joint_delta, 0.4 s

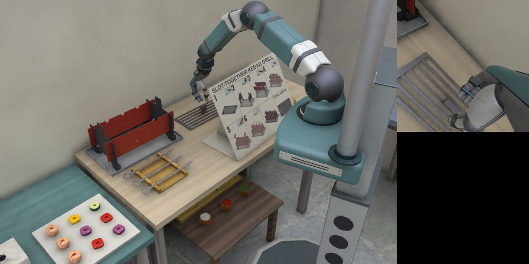R joints 25 63 73 30 -9, 618 -254 80, -39 8 -92, 88 -27 -39, 29, tips 15 25 124, 21 69 125, 5 69 125. Torso joints 718. Base. Camera -146 1130 1042, 40 -70 -59, -88 -48 -2

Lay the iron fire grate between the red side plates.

R500546477476500501t500500500i500500500m500500500 B500500500
